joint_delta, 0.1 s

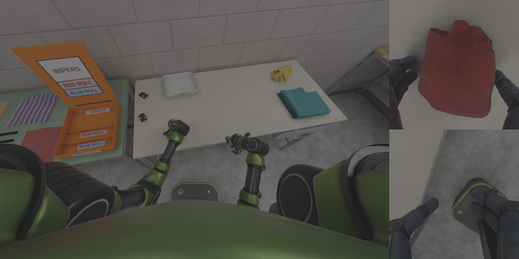R joints 15 -24 129 36 -75 123, 382 -231 882, 14 2 -99, -75 -65 -12, 43, tips 0 -30 145, 12 29 147, -12 29 147. L joints -23 -1 99 -42 -75 -116, 505 136 825, 11 8 -99, 78 61 13, 105, tips 0 62 146, 12 -60 147, -12 -60 147. Torso joints 658. Base. Head 0 62. Camera 96 0 1645, 47 0 -88, 0 -100 0

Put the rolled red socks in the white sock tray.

R500500500500500500499t500500500i500499500m500499499 L494498501491499506478t500489500i500511500m500512500 B500500500
